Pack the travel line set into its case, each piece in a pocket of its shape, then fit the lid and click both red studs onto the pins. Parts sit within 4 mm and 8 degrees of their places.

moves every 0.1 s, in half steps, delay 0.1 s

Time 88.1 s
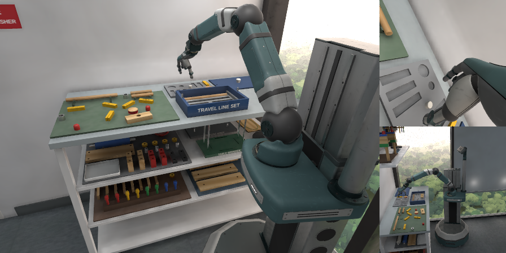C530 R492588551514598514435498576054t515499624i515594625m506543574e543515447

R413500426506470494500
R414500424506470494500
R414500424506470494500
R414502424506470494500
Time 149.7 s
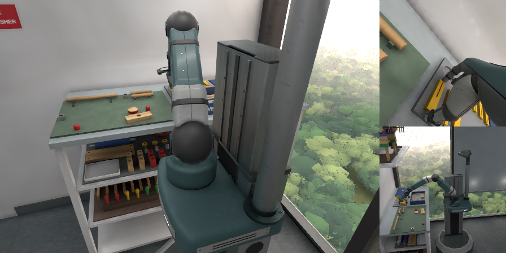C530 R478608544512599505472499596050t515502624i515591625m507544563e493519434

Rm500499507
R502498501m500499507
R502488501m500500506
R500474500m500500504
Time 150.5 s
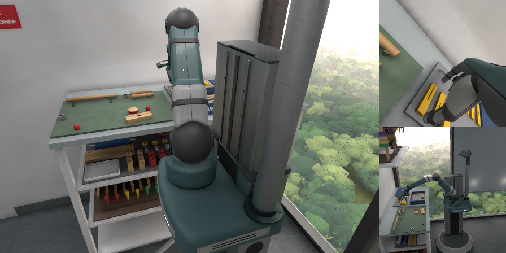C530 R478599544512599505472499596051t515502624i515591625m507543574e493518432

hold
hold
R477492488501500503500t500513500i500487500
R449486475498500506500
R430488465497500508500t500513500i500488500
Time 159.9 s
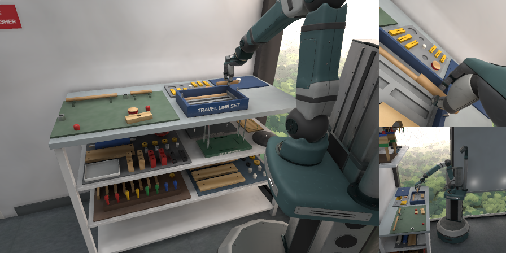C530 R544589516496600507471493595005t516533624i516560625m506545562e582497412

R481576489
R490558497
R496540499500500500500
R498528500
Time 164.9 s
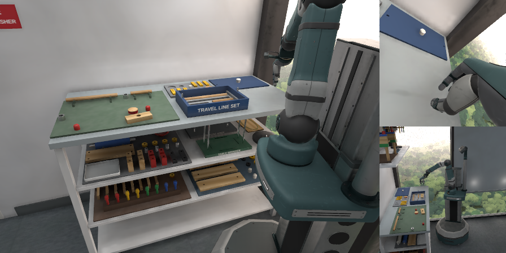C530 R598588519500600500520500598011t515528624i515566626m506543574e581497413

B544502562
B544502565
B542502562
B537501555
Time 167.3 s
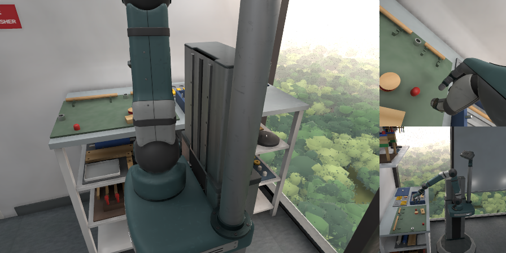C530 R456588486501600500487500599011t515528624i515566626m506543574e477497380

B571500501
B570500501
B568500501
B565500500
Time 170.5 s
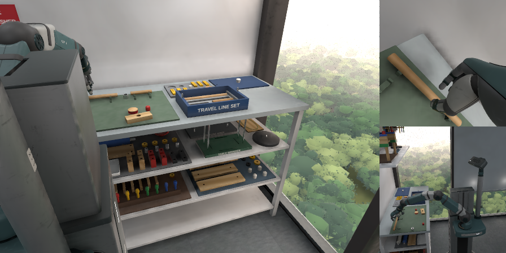C530 R379599517515599504470501595014t515526624i515567625m506543574e392525402

R502498501
R500498500
R500502500
R497516501501498498500
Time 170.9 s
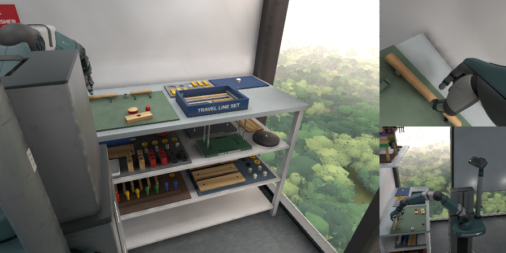C530 R379599517515599505470500595014t515526624i515567625m506543574e392526403

R497528501
R499532502
R500526500
R500516500
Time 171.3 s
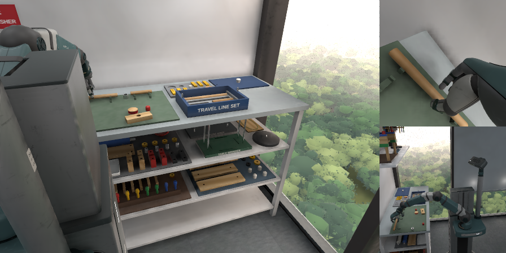C530 R379605517516599505469500595014t515526624i515567625m506543574e391527404

hold
hold
Rt500504500i500497500
hold
Ri500496500
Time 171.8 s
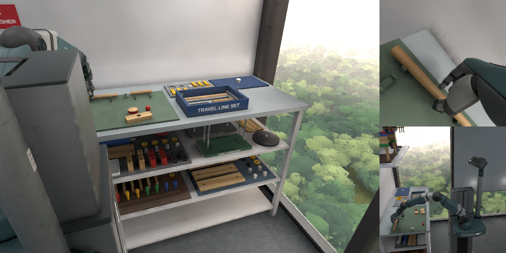C530 R379606517516599505469500595013t515527624i515567625m506543574e391527404

Rt500503500i500496500
Rt500503500i500496500
Ri500496500
Rt500499500i500499500
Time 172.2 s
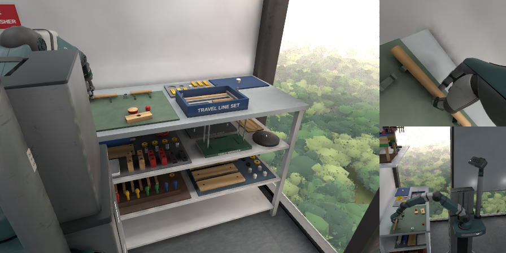C530 R379606517516599505469500595007t515531624i515563625m506543574e391527404

Rt500503499i500497499m500500499
Rt501508498i501493498m500500497
Rt501511497i502490497
Rm500500497
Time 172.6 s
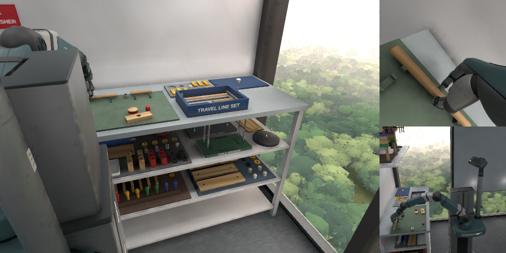C530 R379606517516599505469500595005t515532624i516561625m506543573e391527404

Rt501511497i502490497m500500497
Rt501510497m500500497
Rm500500497
Rm500500497
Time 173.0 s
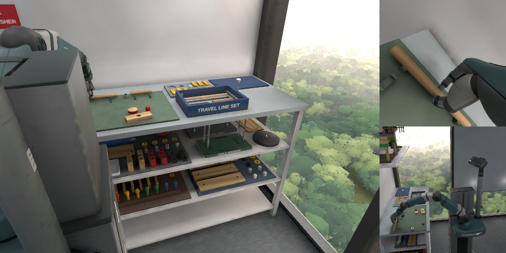C530 R379606517516599505469500595004t515533624i516561625m507544569e391527404

R498496499
R498480499m500500497
R500460500
R500440500
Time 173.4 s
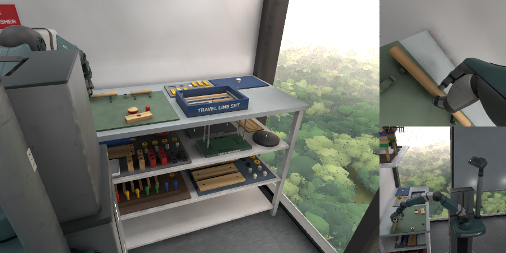C530 R379603517516599505469500595004t515533624i516561625m507544566e391527404

R500426500m500501498
R500422500
R500432500
R500460500
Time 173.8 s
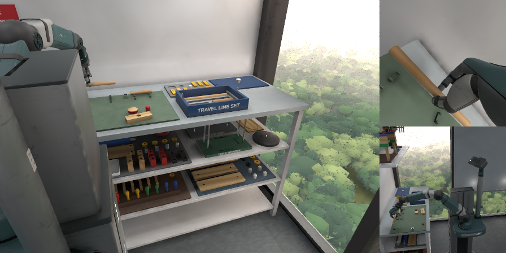C530 R379588517516599505469500595004t515533624i516561625m507545563e392524401

R500486500
hold
hold
B497500500
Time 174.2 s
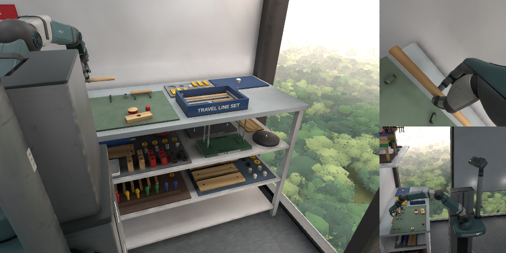C530 R379584517516599505469500595004t515533624i516561625m507545563e392523401

B489500501
B477500502
B465500503
B455500503
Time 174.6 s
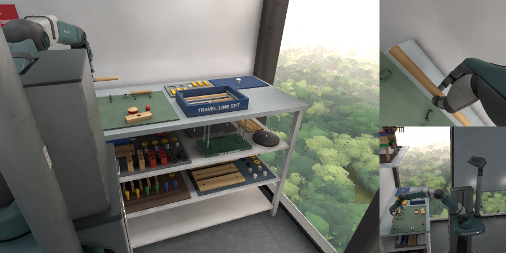C530 R384585520516599505469500595004t515533624i516561625m507545563e396523402

B447500504
B441500505
B437500505
B436500505
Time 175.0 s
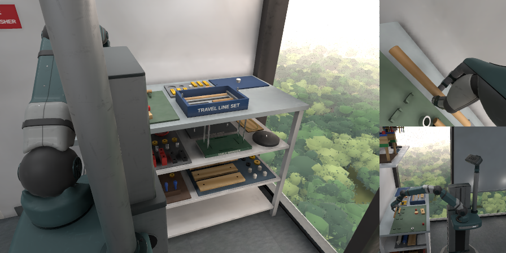C530 R405585527516599505468500595004t515533624i516561625m507545563e417523410

B437500505
B440499505
B445500505
R498498499 B453500503
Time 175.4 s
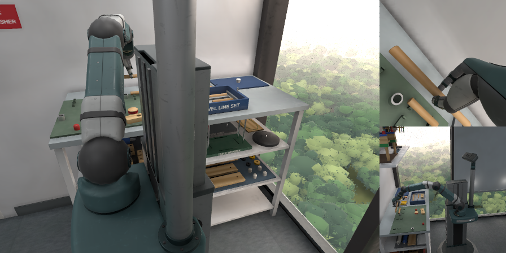C530 R427585536515599506466500594004t515533624i516561625m507545563e441523419

B462500502
B473500502
B485500501
B494500500
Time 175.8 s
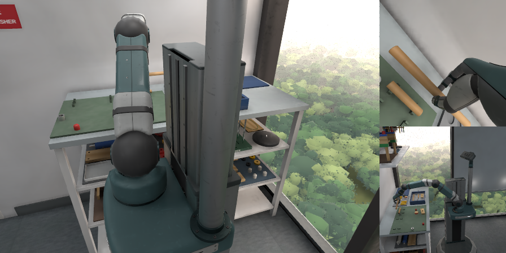C530 R441584541515599506466500594004t515533624i516561625m507545563e457523425

Rt502509498 B491500499
B479500497
B466500495
B455500493
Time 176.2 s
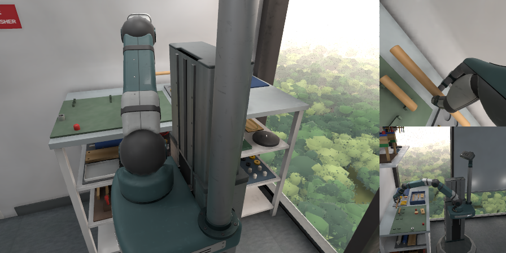C530 R447584544516599506466500594005t516533624i516561625m507545563e462523427

Rt501511497i501489497 B447500493
B441500492
B437500491
B436500491
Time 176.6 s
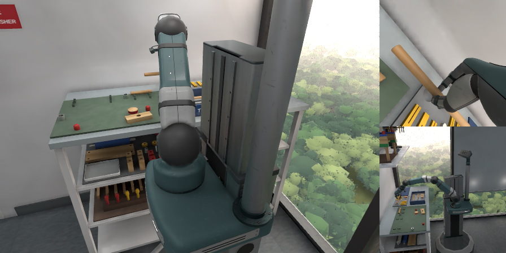C530 R473584553516599505468500595004t516533624i516560625m507545563e484523435

B437500491
B440501491
B445501492
B453500495
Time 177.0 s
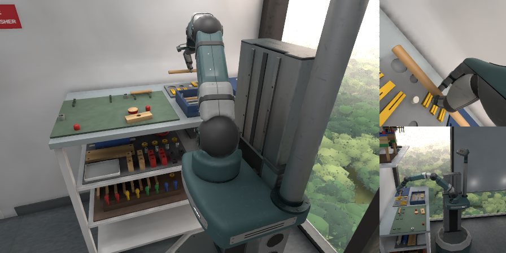C530 R504584563516599505471500596004t516533624i516560625m507545563e512523445

B462500497
B473500496
B485500497
hold
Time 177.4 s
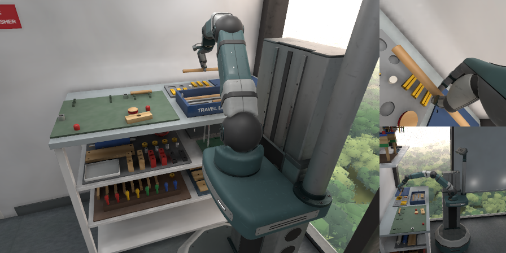C530 R521584568515599505472500596004t516533624i516560625m507545563e529523450

hold
hold
hold
R501498468
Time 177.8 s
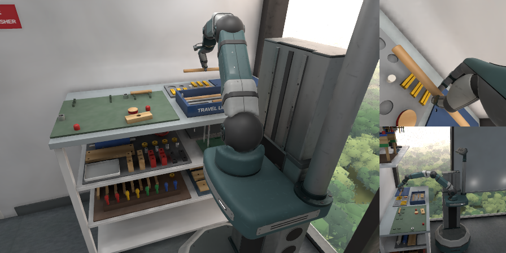C530 R521584568516599505472500596004t516533624i516560625m507545563e530523450

R501498434503500499500
R502494411504500500500
R503496402503500502500
R505496399502500501500
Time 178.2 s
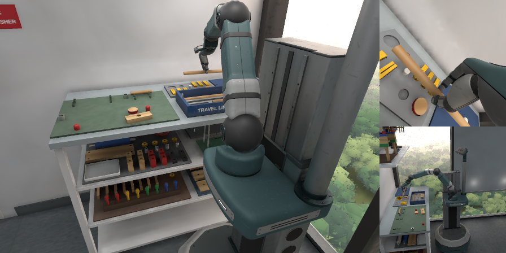C530 R521584553515599507472497596004t516533624i516560625m507545563e531513439

R504496396502500501500
R503500398502500501500
R502506400502500501500
R502520407502500501500
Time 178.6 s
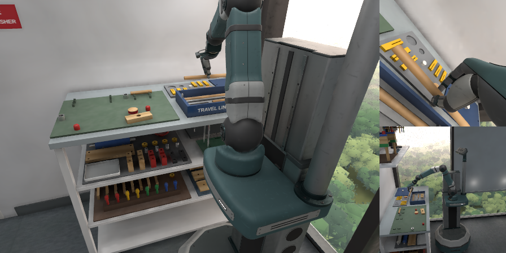C530 R522584531515598510472494596004t516533624i516560625m507545563e532502419

R504540419
R504564453500500500500
R501576487
R500570500t500510497i502488496
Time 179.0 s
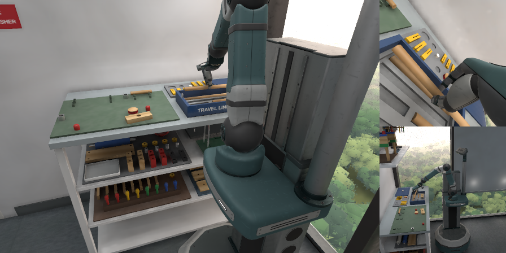C530 R523594517514598512472492596004t516533624i516560625m507545563e533498408

R500552500
R500534500
R499524502
hold
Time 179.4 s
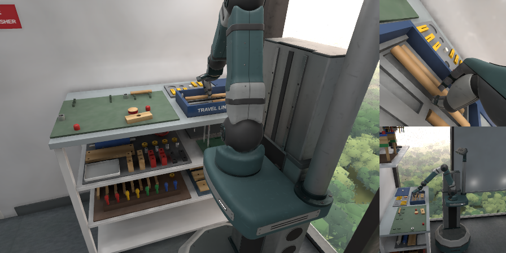C530 R523605517514598511472493596004t516533624i516560625m507545563e533500415

R498502499
hold
hold
R500498500499496497500
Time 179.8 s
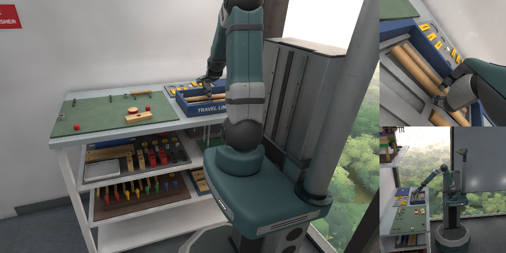C530 R522606517514598511472493596004t516533624i516560625m507545563e533500416

R499498502502494494500
R499502502
R500508500501498498500
hold
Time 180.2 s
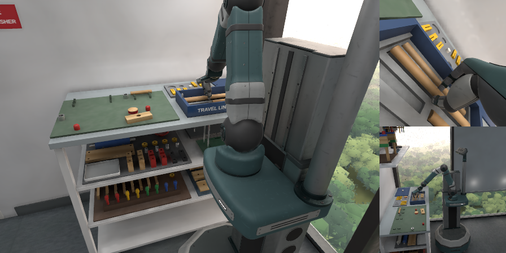C530 R522606517516598512469493595004t516533624i516560625m507545563e532500416

hold
hold
Rt500505498i501494498
Rt500501500i500499500
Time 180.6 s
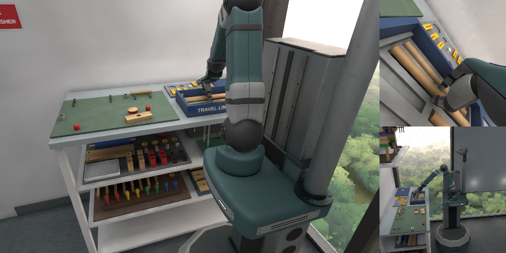C530 R522607517516598513468493595004t516533624i516560625m507545563e532501416

Rt500498500i500502500
Rt500496500i500504500
Ri500504500
Rm500500502
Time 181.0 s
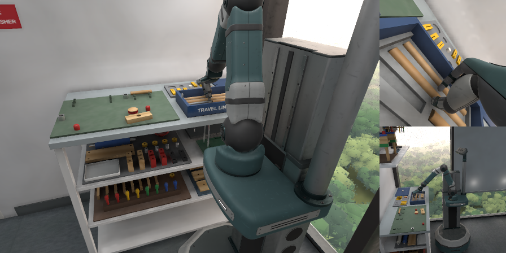C530 R522607517516598513469493595009t516530624i516563625m507545563e532501416

Ri499502500m500498507
Rm500498508
R500494500m500500507
R500480500
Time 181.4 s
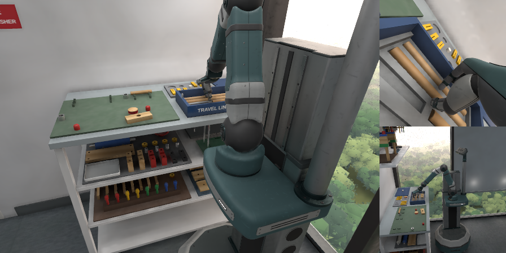C530 R522606517516598513469493595011t516529624i515566626m507542570e532501416

R500468500m500500502
R500458500m499500502
R500464500
hold
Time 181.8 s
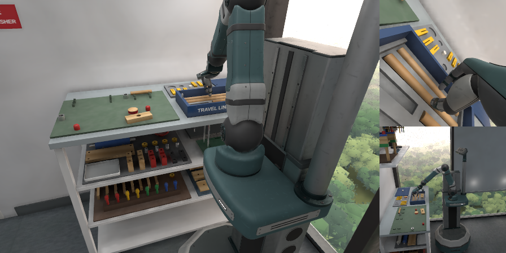C530 R522599517516598513469493595011t516528624i515566626m506543573e533499413

hold
hold
hold
R496468500t500494500i500505500
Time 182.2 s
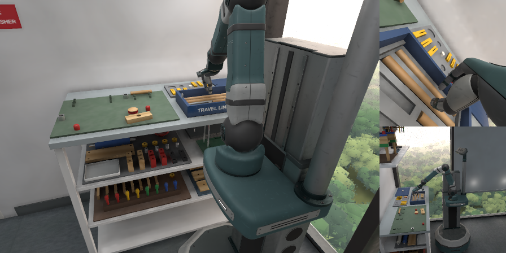C530 R522598517516598513469493595011t516528624i515566626m506543574e533499411

R485440502499498502500
R453444503498492503500
R420466506498488503500
R402486509497486505500t500499500
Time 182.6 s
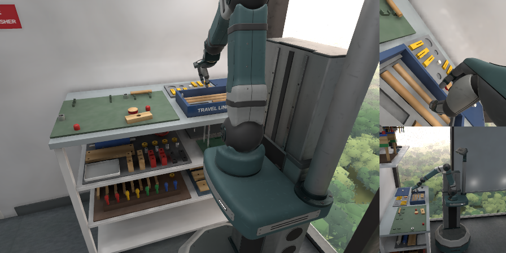C530 R515588518515598512465493593019t515523624i516571626m506543574e532498408

R396496508497486505500
R395500509495486504500
R393500508495486504500
R391502507497488505500
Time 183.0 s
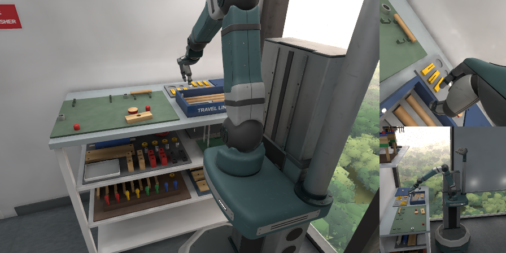C530 R494587520510599510455495589020t515522624i516571626m506543574e528499412

R392502505497488505500
R392502505497488505500
R391502507497490505500
R391502507495490504500
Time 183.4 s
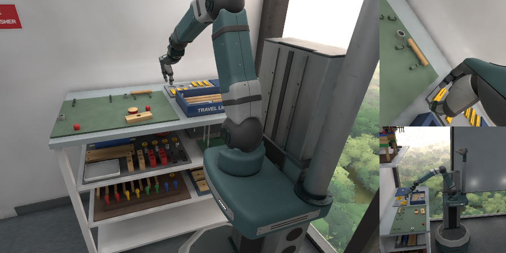C530 R471588521506599508448496585020t515522624i516571626m506543574e521503419

R394504507495490504500
R394506507497492505500
R394508507497492505500
R397516506495492504500
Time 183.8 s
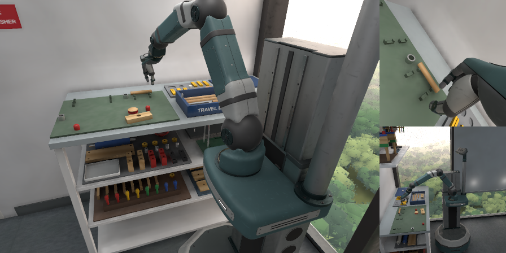C530 R448589523503600505442498581020t515522624i516571626m506543574e512509427

R399524507495494504500
R404532506495494504500
R414536505
R431534504498496503500
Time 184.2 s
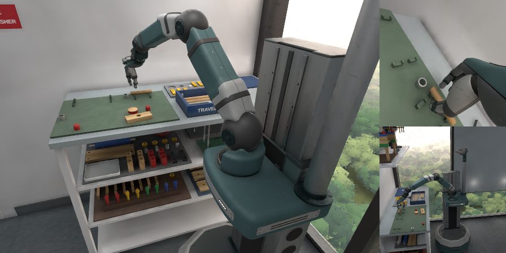C530 R427594525501600501438500578020t515522624i516571626m506543574e500519435

R451526502
R475514503
hold
hold
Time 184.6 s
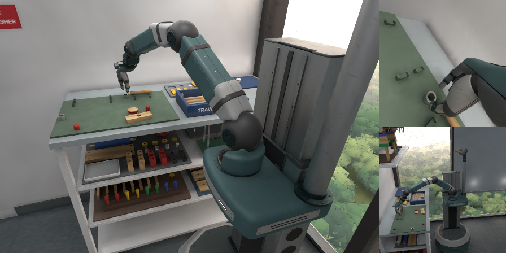C530 R418599526500600500437500578020t515522624i516571626m506543574e494526439

R499500497500500500500
R498502499
R500516500
R501530498
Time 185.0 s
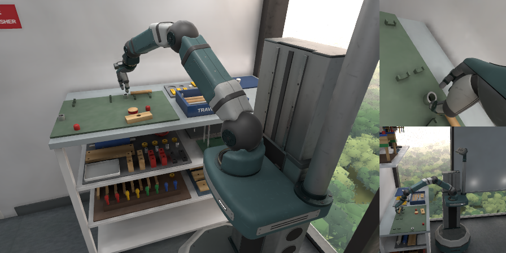C530 R418600525500600500437500578020t515522624i516571626m506543574e493526439

R501534498
R501530498
R500516500
hold
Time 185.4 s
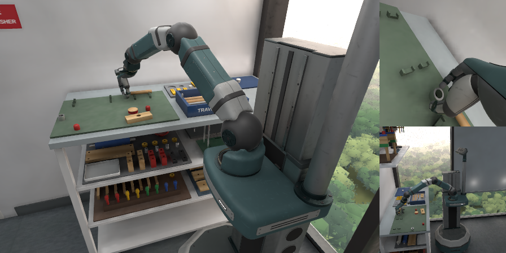C530 R418606525500600500437500578020t515522624i516571626m506543574e493528440

hold
Rt500504500i500494500
R498500499
Rt500504500i500494499
Rt500503500i500494499
